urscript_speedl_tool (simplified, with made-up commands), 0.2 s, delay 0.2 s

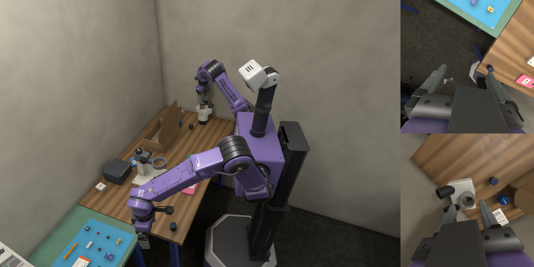R 34 877 1448, -1 100 -1, -72 -1 -69, 54. L -179 856 454, 0 100 0, 6 0 100, 94. Base. Camera 1084, 1 63 77, 100 -2 0

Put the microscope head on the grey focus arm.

right: speedl(in_tool([0.004, -0.003, 0.008, 0.00, 0.00, 0.00]), a=5)
right: rq_move(108)
left: speedl(in_tool([0.000, 0.000, 0.000, 0.00, 0.00, 0.00]), a=5)
left: rq_move(0)
set_base([0.000, 0.000, 0.00])
